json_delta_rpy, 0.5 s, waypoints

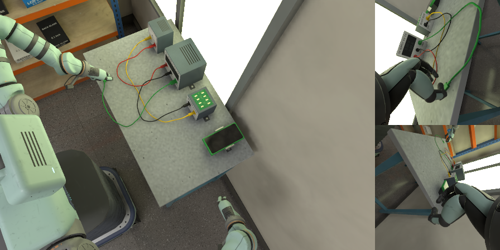R 561 -314 902, 38 4 -93, 0 100 4, 6, tips 15 26 90, 15 53 92, 5 36 62. L 374 381 828, 17 18 -97, -86 50 -6, 8, tips 14 -25 91, 14 -55 92, 5 -37 62. Base. Camera 325 -252 1971, 22 24 -94, 87 -48 9

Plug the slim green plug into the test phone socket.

{"right": {"position": {"x": 0.4, "y": 0.5, "z": -0.2}, "thumb": {"thumb_x": -0.2, "thumb_y": 0.1, "thumb_z": 0.0}, "index": {"index_x": -0.2, "index_y": -0.1, "index_z": -0.1}, "middle": {"middle_x": 0.0, "middle_y": 0.1, "middle_z": 0.2}}, "left": {"position": {"x": 0.0, "y": 0.4, "z": -30.9}, "rotation": {"roll": 0.0, "pitch": 0.0, "yaw": 0.6}, "grip": 0.10, "thumb": {"thumb_x": 0.0, "thumb_y": 0.2, "thumb_z": 0.0}, "index": {"index_x": -0.3, "index_y": 0.0, "index_z": 0.0}, "middle": {"middle_x": -0.1, "middle_y": -0.1, "middle_z": -0.3}}, "base": {"forward": 0.0, "left": -0.1, "turn_left": 0.0}}
